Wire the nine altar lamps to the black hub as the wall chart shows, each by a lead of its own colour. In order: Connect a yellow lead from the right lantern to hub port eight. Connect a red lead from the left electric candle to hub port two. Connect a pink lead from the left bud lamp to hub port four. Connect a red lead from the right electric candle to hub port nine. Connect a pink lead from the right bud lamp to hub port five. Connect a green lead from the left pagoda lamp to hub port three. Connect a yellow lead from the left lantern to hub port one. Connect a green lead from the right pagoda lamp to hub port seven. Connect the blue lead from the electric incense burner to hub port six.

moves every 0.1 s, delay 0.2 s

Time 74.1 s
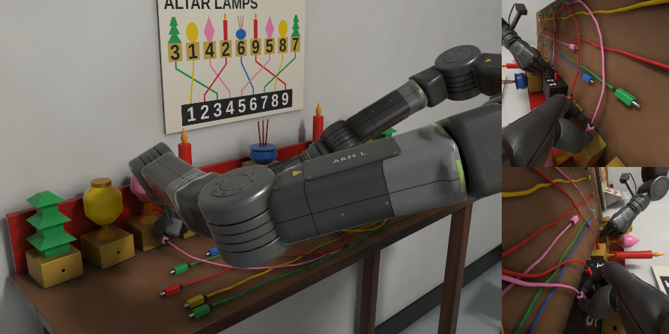C518 R510610525465578551418500443000t512537624i516557626m507545563r490543556l478542551e614535527 L453610482447575539422474443000t516464624i516443626m507455562r490457556l478458551e496559386

R502499500 Lt499489496i503514494
hold
hold
Li501514495
hold
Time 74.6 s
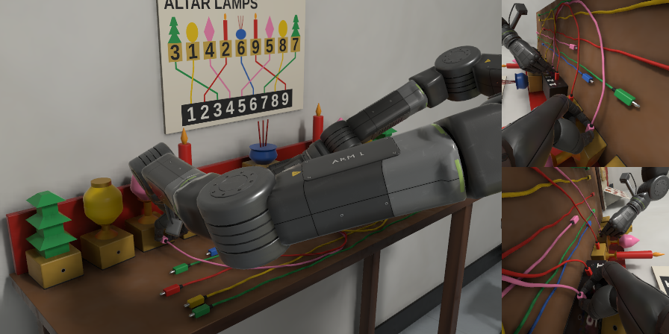C518 R510611525465578551418500443000t511537624i516557626m507545563r490543556l478542551e614535527 L453610482447575539422474443001t516464624i517443626m507455562r490457556l478458551e496559386

Rt506523491i504478490 Lt500490497i501512496
Rt502508498i501492498 L502497500t500497499i501504499
R502498499t500499500i500501500 Lt501501500i501500500
Rt500499500i500501500e497496498 L502496500t501501500i501499500
R502496500t501498500i500501500 L503495500t500502500i501498500
R502488499t501498500i500501500 L504488501t500502500
R503479498500501500500t501494499i499505499m500500502r500499501l500499501 L507480501t500503500i500497500e497489497
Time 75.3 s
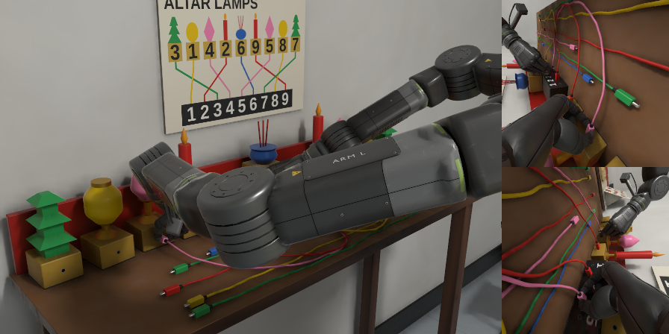C518 R510610524465578551418500443002t511535624i516560626m507545563r490543556l478542551e614534527 L453610482447575539422474443004t516466624i517441626m507455562r490457556l478458551e497558385

R508467496500503500500t502495500i499505499r500499502 L511467495500497500500i499496499m500500502r500501502l500501501
R515459493500506500500t502496500i499504499m500499507r500498506l500499504 L517459484501494500500t500502500m500501507r500502504l500502504
R528455489500512500500t503499500i500501500m500499504r500499504l501499504 L524455468503486500500m500502508r501503505l501503504
R539458487500519500500t502500500m500499507r500497504l501499506e526480511 L530458457504480500500i499499500m500501507r500501506l501501505
R547469490501524500500m500500505r500499505 L529469455505474500500m499499504
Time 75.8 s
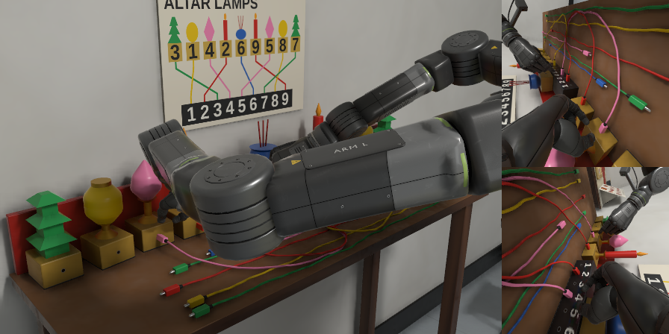C518 R515596522469578554414500450009t514530624i515565625m507544568r490541561l478540554e619524529 L459595477444575535427475437009t516470624i516436625m507456568r490459559l478460554e495551375

R549480495501528500500m499500505l500500503 L523481461505471500500m500500502r500500504l500500503
R550492502501529500500l500500502 L515492470506469499500m500500502l501501502
R549498508500530500500 L508497477506468499500m500500502r500500502l500500502
R550501512500530499500m500500501r500500501e510500504 L504500480506468499500m500500502r500500502
R549501514501530499500e508497503 L502500482506468500500l500500501
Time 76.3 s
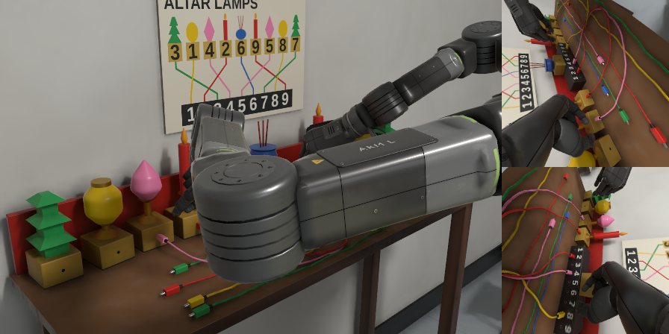C518 R538587521494578563400500490009t515530624i516564625m506543574r490540565l478539559e629522533 L467587458433573512463482409009t516470624i515436625m507456573r490459565l479461558e498546354

R550501516501530499500e507498502 L501500482506468500500
R549502518501530499500e508503503 L500500484506468500500
R549503521500530499500e511504504 L499500486506468500500
R547503523500529499500e514504505 L498501487505468500500
R545504524501529499500e512505504 L496502488505468500500
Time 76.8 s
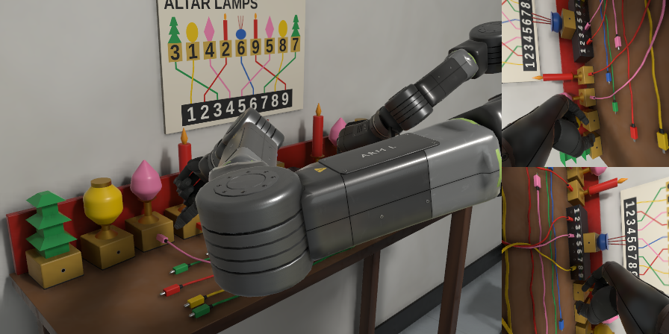C518 R562587528524577559407500538009t515530624i516564625m506543574r490540566l478539559e634522535 L467587449434573484514491401009t516470624i515436625m507457574r490459566l479461560e499549355

R542507525501528499500e512507504 L495505489505469500500
R534518524501525499500e507513503 L494516492505474500500
R525529521500520499500e504519503 L495528494503479500500
R516537514500514499500e497523501 L496536496502486500500
R511538509500509500500e495523500 L498537498501491501500
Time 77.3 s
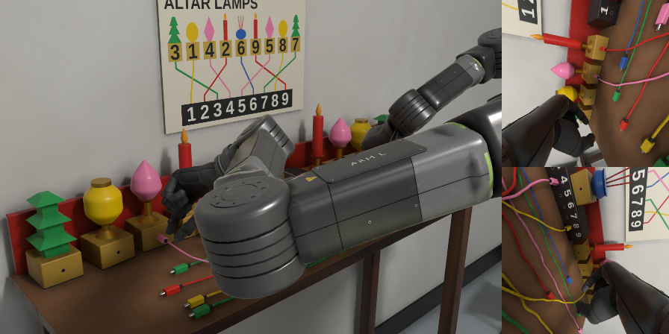C518 R580593539546577545430500572009t515530624i516564625m506543574r490540566l478539559e639526537 L465593443447576463556499417009t516470624i515436625m507457574r490459566l479461560e498555363

R506532505501505500500 L499531499501495501500
R504524503501503500500 L501523499501497501500
R502514501 L501513499500498500500
hold
hold
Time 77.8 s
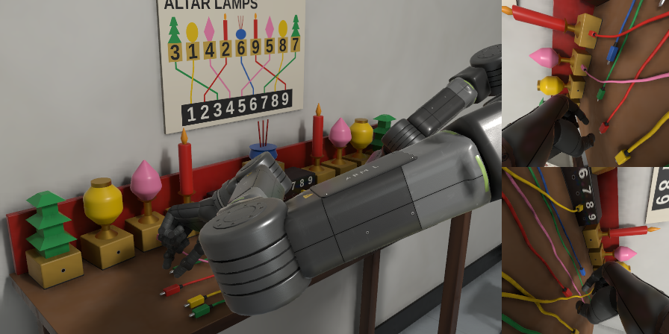C518 R584608541551576540438500578009t515530624i516564625m506543574r490540566l478539559e637535537 L464607442450576459564500423009t516470624i515436625m507457574r490459566l479461560e499561365

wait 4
R501507500499495501500 L500507500
R500515500499491501500 L500516499501501500500e501502499
R500520500 L501521499
R500517500500496500500 L501516500
R501510500 L501510500
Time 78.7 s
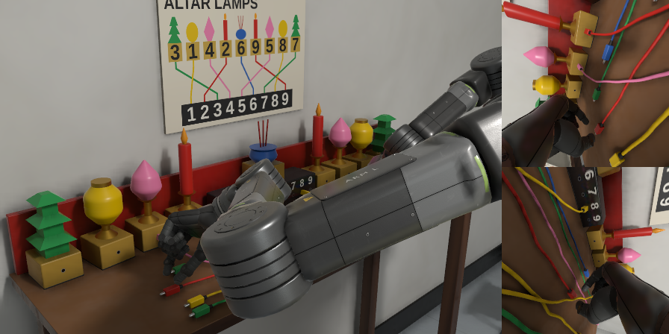C518 R583611541547577543432500574009t515530624i516564625m506543574r490540566l478539559e638537537 L464612442450576459564500423009t516470624i515436625m507457574r490459566l479461560e499562365

hold
hold
hold
Lt500496499i500504499m500500499r500500499l500500499
Lt501492498i501509498m500500497r500500497l501500497
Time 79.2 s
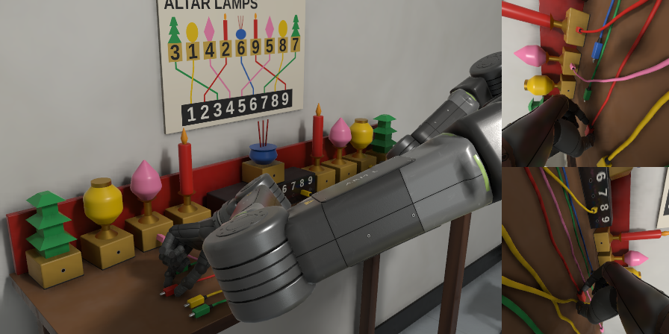C518 R583615541546577544431500572009t514530624i516564625m506543574r490540566l478539559e638539537 L464615443450577459564500423009t515470624i515436625m507457574r490459566l479461560e500563365

Lt501495499i501505499
Rt501500501 L500499499t500499500i500501500m500500497r500500497
Lm500500497r500500497l500499498
Li500499500
Rt501500500 Lt500501501r500499499
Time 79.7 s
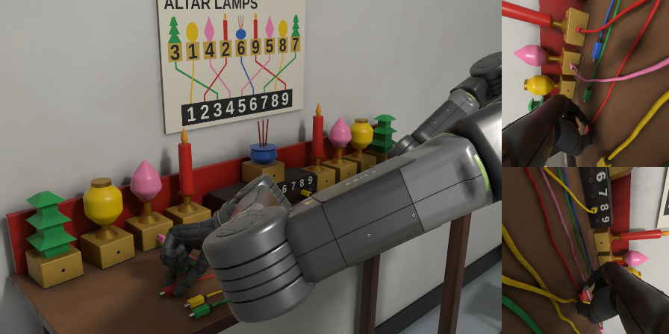C518 R583615541546577544431500572009t515530625i516564625m506543574r490540566l478539559e638539537 L463615442450577459564500423003t515466623i516440624m507456570r490460562l479461556e500563365

Li500498501m500500501l500500501
Rt500507500i500495500 Lt500498500i500502500l500500501
Rt500506500 L501500500t501494498i501506498m500500498r500500498l500500499
R500500500t500506500i500495500 Lt501491497i501509497r500500497l500499498
Rt501507499i500499500 Lt501494499i501505499m500500497
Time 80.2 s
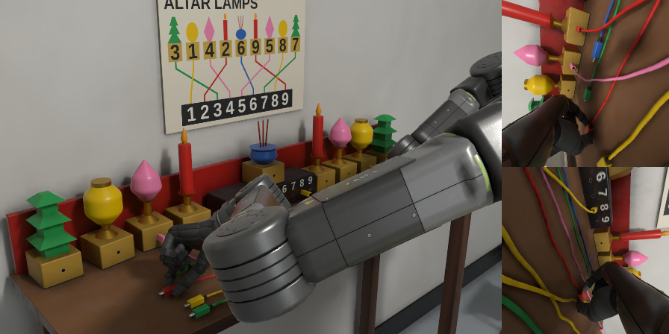C518 R583615541546577544431500572004t514533625i516561626m506543574r490540566l478539559e638539537 L463615442450577459564500423002t515465624i516441624m507456569r490459561l479460556e500563365

Rt501507499i500501500 Lt501493498i501506498m500500497r500499497l501499498
Rt501507498i501495499 Lt501491498i501508498m500500497l500499498
Rt502512496i502486496m500500497r500501498l501500498 Lt501490497i501510497
Rt503518493i504480493r500500497 Lt502488496i502512496m500499498r499499498l500499498
Rt503519492i504479492m500500497l501500497 Lt502486495i502514495
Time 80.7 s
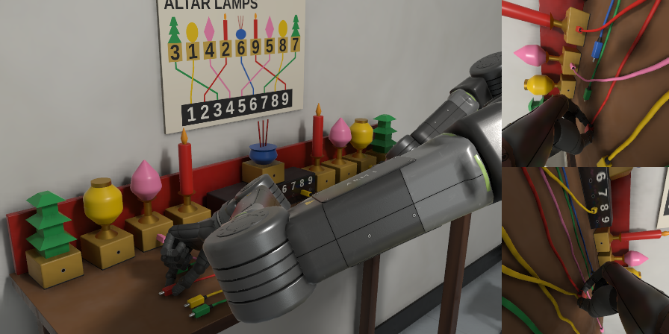C518 R583615542546577544431500572000t514537625i516560626m506544574r490540566l478539559e638539537 L463615442450577459564501423000t515464623i516442624m507456564r490458557l478459552e500563365

Rm500500497r500500497
Rm500500497r500500497l501500498 Lt502485494i503515494
Rm500500497l500500498
Rm500500497r500500497l500500498
R502500499t503521492i502477491m500500497l500500498 L501498500t502483494i503518493
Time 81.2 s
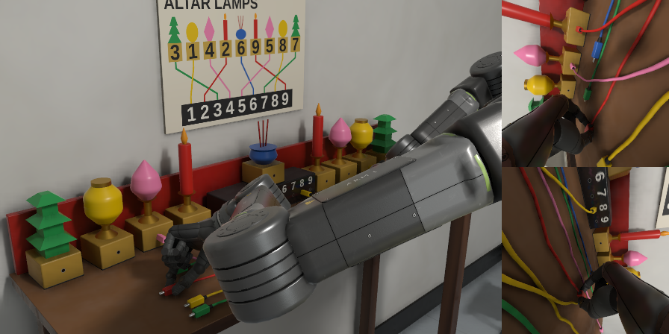C518 R583615542546577544431500572000t514539624i518559626m506544569r490540561l479540555e638539537 L463615442450577459564501423000t515463623i516442624m507455563r490457556l478458551e500563365

R502490498t503523491i502475489m500500497r500501497l500501498 L502489499t502481493i503520492
R503477497m500500497l500501498e504486501 L504476498t503480492i503521491
R505459494t503517494i503482493m500500497r500501498l500501498e508475502 L507458494t502483494i502517493m500500499
R510448490t502511497i500488496m500501498r500501498e512469502 L513446490t502490497i501510496
R515439483l500501499e516467502 L522438482t502492498i499508497
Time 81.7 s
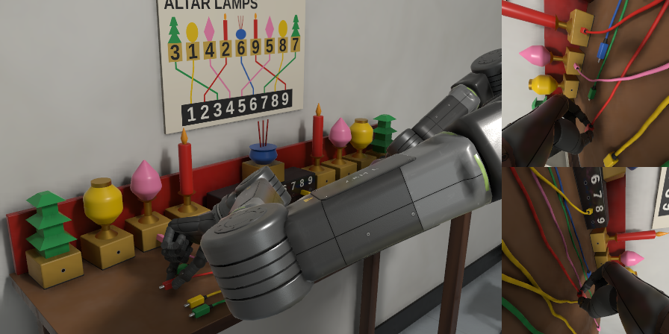C518 R583608541546577544431500572000t514539624i517559626m506544564r490541558l478541552e640534537 L464608442450577459564500423000t515463623i519442625m507455563r490457556l478458551e499560364

R518435477500499500500t502514495i502485495m500501499r499501499e516466500 L532434476500501500500t502489497i501510497
R521434472500498500500t502517494i503483494r499502499e514461497 L541433472500502500500t502486495i502513495
R522439471500497499500t502519492i504480492e514461495 L546437474499503500500t502484494i502515494e501485488
R519451476500493499500t502521491i504478491e516468495 L552450490499507500500t502482493i503518492e496486504
R514466485500489498500t502523490i504476489 L556465510499511499500t502480492i503520491
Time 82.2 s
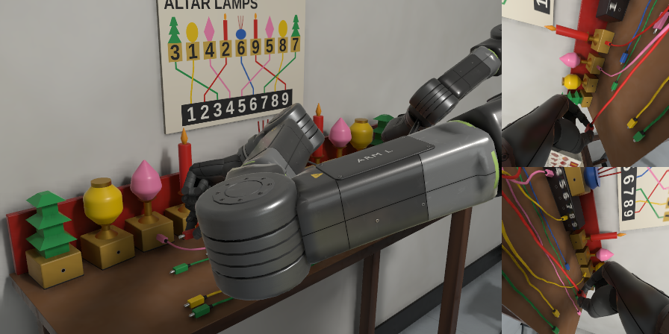C518 R591579530544577546429499570000t515538624i516560626m506545562r490543556l478542551e647517537 L479578431449577461561501421000t516463624i516442625m507455562r490457556l478458551e498549355

R508482499500484498500t502523490i503475489 L557481536499517499500t502479491i504520491
R503493510500480498500t501517494i503481493 L555492553499520500500
R500499517500477498500t501510497i502487496 L553499564499523500500e492507574
R499501518499476498500t501513495i503485494 L552500566500523500500t503488496i497515494e497498572
R499501518500476498500t502516494i503482493 L550499565500523500500t506491497i496512495e502496567
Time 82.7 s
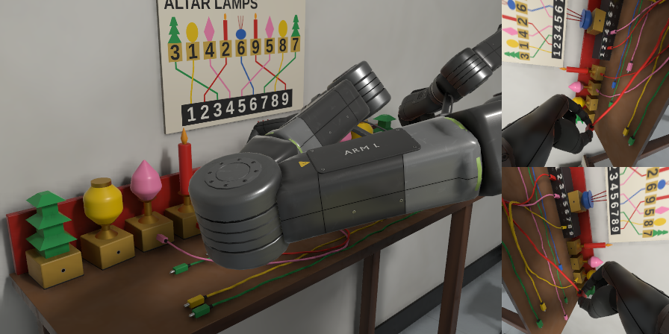C518 R594570530533576556413502549000t513538624i516559626m506545562r490543556l478542551e661513536 L504570447440576476538500407000t513461623i523443625m507455562r490457556l478458551e495551378

R498500518500476499500t502519492i504480492 L550500564500524499500t508489497i497515494e508501564
R498500519500476499500t503522491i504479491 L548500564500525499500t507484494i502516493e513503559
R497500520500475499500t503524490i504477490 L547501565501525499500t504481492i502518492e515502553
R496500521500475499500i500476489 L545500567501525500500t502478491i503519491
R495501522499475498500t508521491 L544501567501526500500
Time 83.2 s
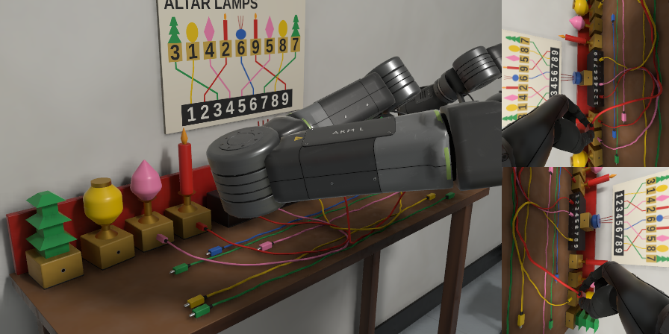C518 R592570539511575565401505512000t510541623i523558626m506545562r490543556l478542551e683518533 L527570479436577499500499400000t517464624i516443624m507455562r490457556l478458551e499550408

R495501523499474498500t512522491 L542501567501526500500i504520492
R493501524500473498500 L539502568501527499500
R491502526500472499500 L533502569501528499500
R488503527500473498500 L526504569501528499500t503480492i498521490e519497528
R484510529500474499500 L512515567501526499500
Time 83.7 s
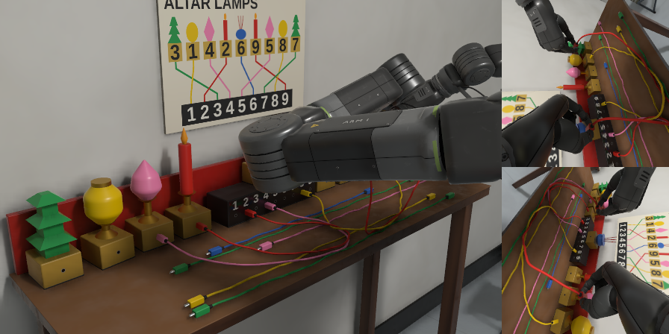C518 R588572550486576564405508469000t511539624i516558625m506545562r490543556l478542551e694522529 L548571512441577525459499409000t514462623i524443625m507455562r490457556l478458551e509550427

R481518529500477499500 L498529562501523499500t508482492i496521489
R482528525500482499500e477505511 L487545550501518499500t510482492
R484531519501487500500e478506511 L483551538502513499500
R488530512501492500500t505522491i504479491e481510507 L483550527502508499500t512479492i501519491
R491526508501495500500t504515495i503486495e486513506 L484543519502506499500
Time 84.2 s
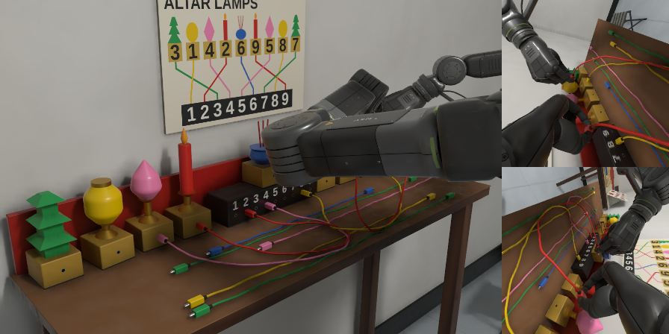C518 R580581564467577555421510440000t513538624i516559625m506545562r490543556l478542551e686523533 L549586540453577543431499428000t515464624i517444624m507455562r490457556l478458551e516554435

R493518506500496500500t503512496i500489496e488512505 L487533514501504500500t504477491i502517492
R495514504500497500500i498489496 L489525509501503500500
R497507502 L493514505t499479491i503518492
Lt497486495i502514495
Lt496493498i501507498
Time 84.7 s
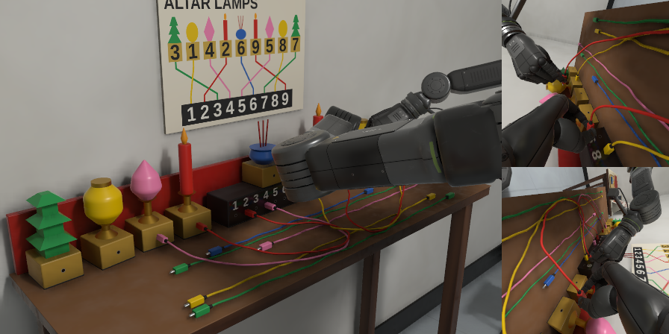C518 R577591567464577553425510435000t514538624i516560626m506545562r490543556l478542551e681528535 L544601548456577547426500432000t522463623i516442624m507455562r490457556l478458551e520560437

hold
Li501508497
R500499499
hold
hold
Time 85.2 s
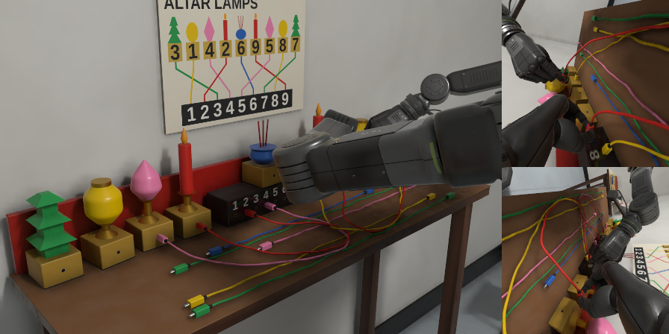C518 R577591567464576553424510435000t514538624i516560626m506545562r490543556l478542551e681528535 L544601548457577547426500432001t518464624i516442625m507455562r490457556l478458551e520560437

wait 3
R499498498
R499498497 L499498498
R499498497 Lt499492497
hold
Rt501512496
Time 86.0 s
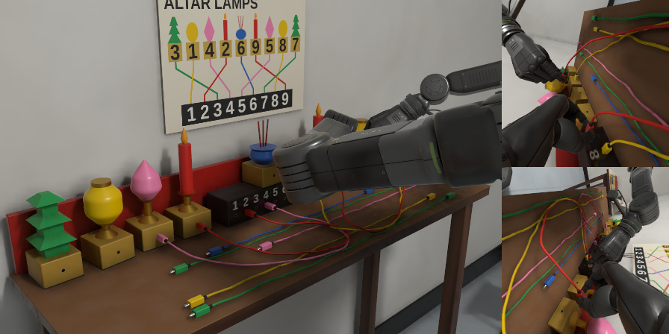C518 R576591567464577553424510435000t514538624i516560626m506545562r490543556l478542551e680528535 L543601548457577547426500432001t517464624i516442625m507455562r490457556l478458551e520560436

hold
L500499498
L500505498501504500500
L499512498501508501500
L497518499501510501500
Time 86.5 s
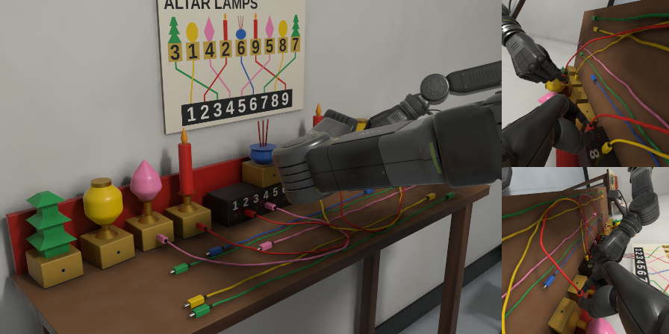C518 R576591567464576553424510435000t513538624i516560626m506545562r490543556l478542551e680528535 L543602548457577548426500433001t516464624i516442625m507455562r490457556l478458551e520560436

L496518501501508501500
L494515503501505500500
L494510504
L496505503
hold
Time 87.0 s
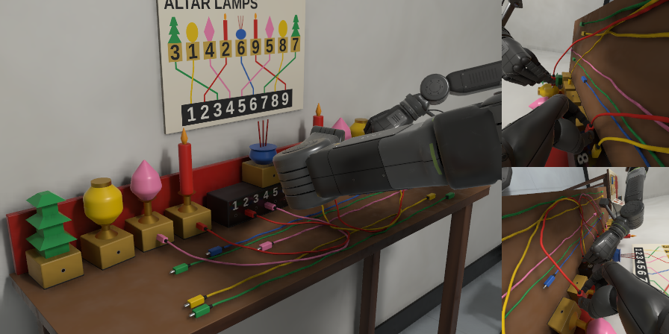C518 R576591567464577553424510435000t513538624i516560626m506545562r490543556l478542551e680528535 L541610549462576553419500442001t516464624i516442625m507455562r490457556l478458551e521563436

hold
hold
L498498499t499492497i501509497
L496498499
L496498500
L497498500
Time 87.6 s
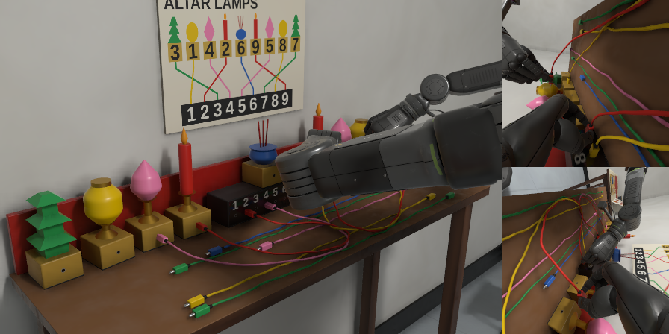C518 R576591567464577553424510435000t513538624i516560626m506545562r490543556l478542551e680528535 L541610550462576553419500442001t515464624i516442625m507455562r490457556l478458551e521563436

L498498501
L498498501
hold
L499499500t501490497
Lt501488496i502512496
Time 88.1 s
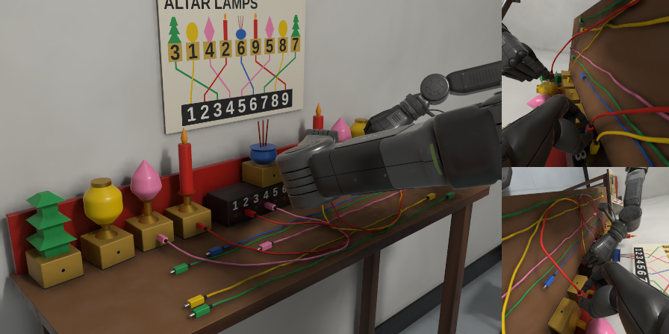C518 R576591567464576553424510435000t513538624i516560626m506545562r490543556l478542551e680528535 L540610550462576553419500442001t515465623i516442624m507455562r490457556l478458551e521562437

Lt502485495i503514495
Lt502483494i503516493
Lt503476490i504522489
L499499500t503474489i504524488
L498499500
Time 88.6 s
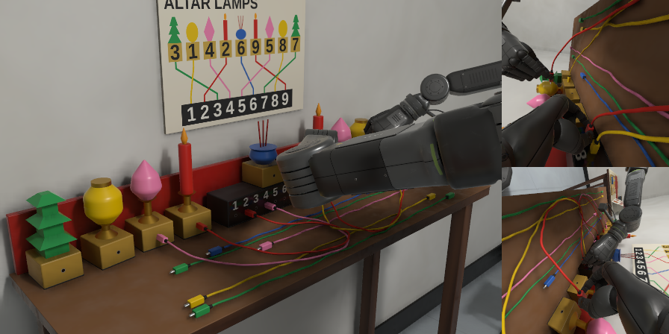C518 R576591567464577553424510435000t513538624i516560626m506545562r490543556l478542551e680528535 L539610551462576553419500442000t515464623i517443624m507455562r490457556l478458551e522562437

L497499501
L496499501t503473488
L495499502
L494499502
L494499503
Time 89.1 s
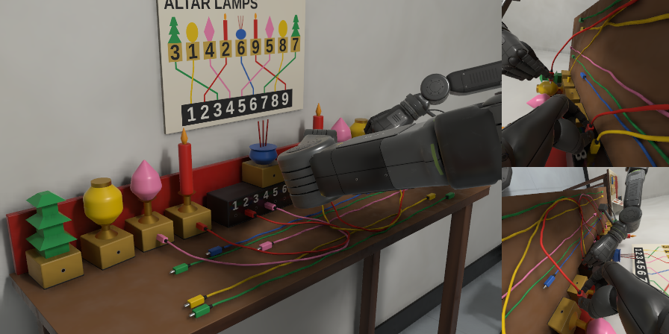C518 R577591567464576554424510435000t513538624i516560626m506545562r490543556l478542551e680528535 L539610551462576553418500442000t516464623i516443624m507455562r490457556l478458551e522562437

L493499504
L492500505t501474489i505524488
R499499499 L492500504
hold
hold
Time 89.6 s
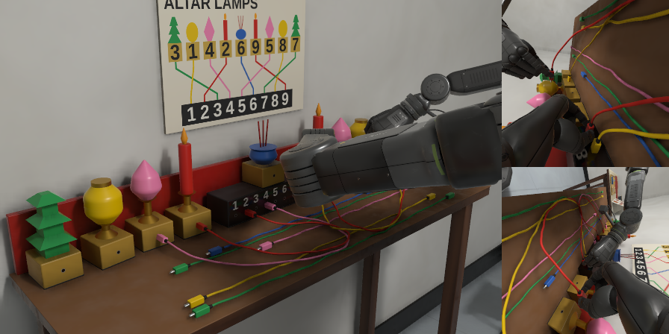C518 R577591567464576554424510435000t513538624i516560626m506545562r490543556l478542551e680528535 L538610552463576553418500442000t517463623i516443624m507455562r490457556l478458551e523562439

L496499499
L498499498t499475489i505525488
L500499497
L501499496
hold
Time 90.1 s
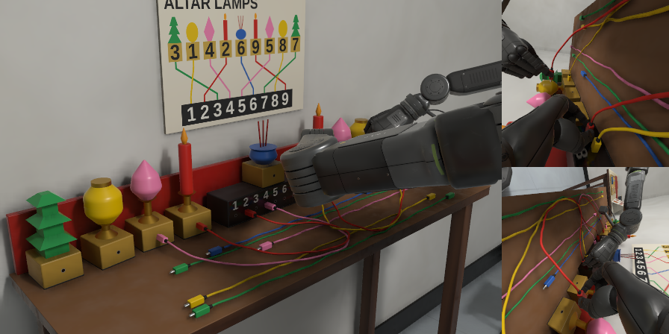C518 R576591567464577553424510435000t513538624i516560626m506545562r490543556l478542551e680528535 L539610552463576553419501442000t517463623i516442624m507455562r490457556l478458551e523562438

hold
hold
Rt501512495
hold
hold
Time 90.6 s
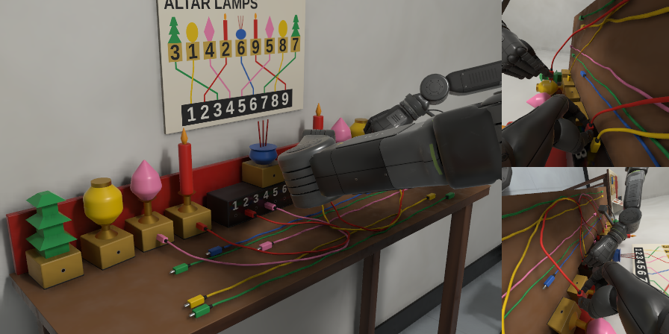C518 R576591567464577553424510435000t513538624i516560626m506545562r490543556l478542551e680528535 L539610552462576553419500442000t516463623i516442624m507455562r490457556l478458551e522562438

L501497498t500487496i503514495
Lt501500500i500501500
L501496498t500501500i500499500
L500495498t500501500i499499500
L501487498t500501499i500498499
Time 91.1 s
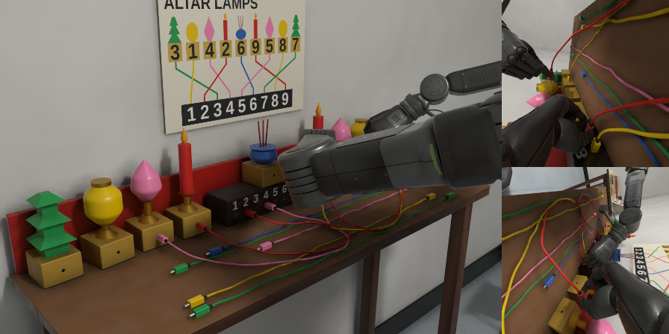C518 R576591567464577553424510435000t512538623i516560626m506545562r490543556l478542551e680528535 L539610552462576553419500442002t516465624i516440625m507455562r490457556l478458551e522562438

L501479496t500502499e493487500
R498500498 L503467490m500500501
R495501497 L505461481t499504501i499499501m500500502r500502503l500500503
R489503496 L506458471i499498501m500501507r500502506l501502505
R484506494 L503462463t499503501m499501505r500501505l501503505
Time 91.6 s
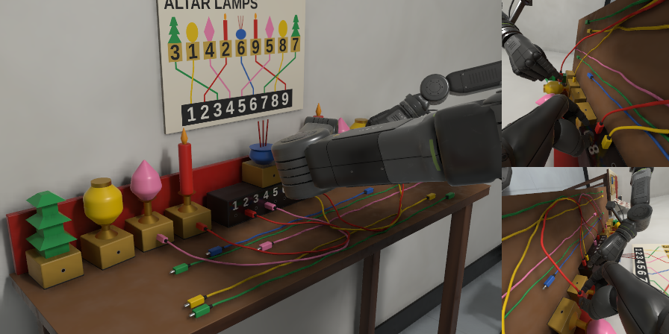C518 R576592567464577553424510435000t512538623i516560626m506545562r490543556l478542551e680528535 L540599549462575554419500442005t516467623i516438624m507455563r490458556l478458551e517557435

R476510492 L496468458m499501507r500500503l501502504
R470513491501499500500 L489473456m499500505r500500502l500500502
R467515491e464501506 L483480458m500500505r500500502l500500502
R468515490t504512496 L481485463m500500502r500500502l500500502
R473512492501500500500 L483492470499500500500m500500502r500500502
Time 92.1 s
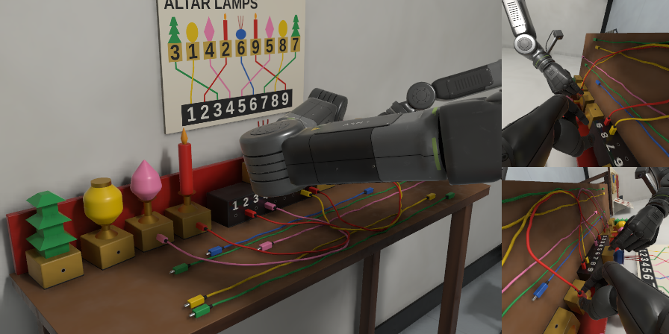C518 R564597564464576553425510435000t511538623i516560626m506545562r490543556l478542551e668529538 L537585530462575554419500442008t515470624i515436625m506457572r490459563l478460557e505552420

R479508493 L487494478r500500502
R488504496 L493497487
L497498494r500500501
hold
hold
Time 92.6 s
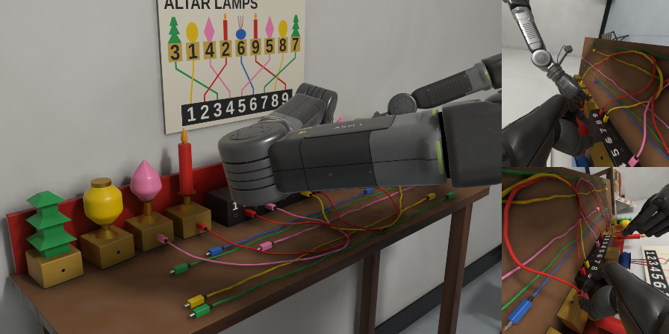C518 R555601562464576554425511435000t512538623i516560626m506545562r490543556l478542551e659529539 L532583521462576553419500442008t515470624i515436625m506457574r490459565l478460559e500550412

hold
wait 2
R501506499499504499500
R501513500498507499500
R500518501498508498500
R500518503499506499500
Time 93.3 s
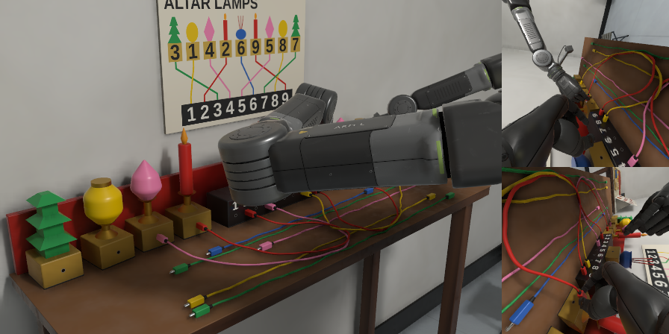C518 R556604562467577554423511438000t512538623i516560626m506545562r490543556l478542551e657528539 L532583521462576553419500442008t515470624i515436625m506457574r490459565l478460559e500550412

R498514505499504499500
R497510506
R496504504e498513500
hold
hold
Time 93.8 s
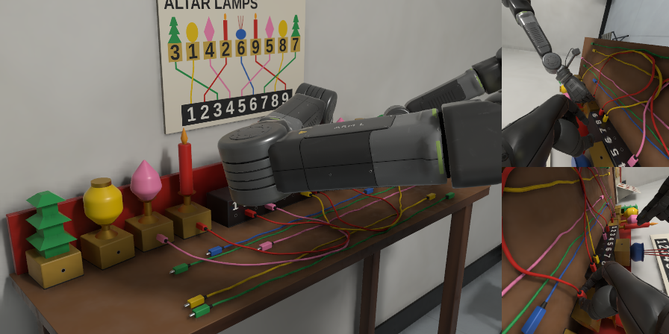C518 R555610565471579555419510442000t512538623i516560626m506545562r490543556l478542551e653531539 L532583521462576553419500442008t515470624i515436625m506457574r490459565l478460559e500550412

R501499498
hold
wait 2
R499498500
R497498501
R496498502
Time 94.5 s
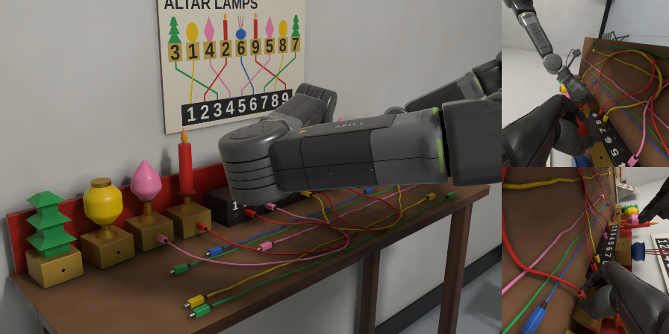C518 R555611565471578555419511442000t512538623i516560626m506545562r490543556l478542551e654532539 L532583521462576553419500442008t515470624i515436625m506457574r490459565l478460559e500550412

R497498501
R498498501
R498498501
hold
hold
